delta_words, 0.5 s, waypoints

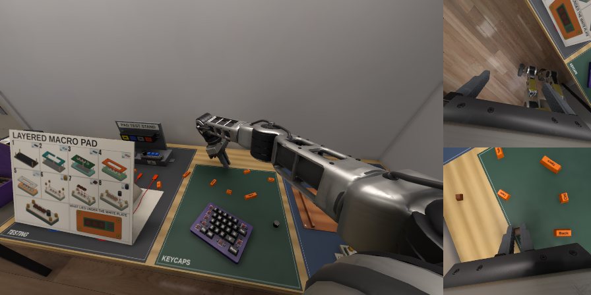R 23 445 495, 41 90 -16, -35 0 -94, 13. L -397 220 -12, 0 100 0, 88 0 48, 110. Base. Head -29 36. Camera 1301, 0 58 81, 100 0 0

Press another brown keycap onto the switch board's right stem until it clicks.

R right 25 up 50 near 20 ccw 13 close 1 L right 0 B500500500 E500500
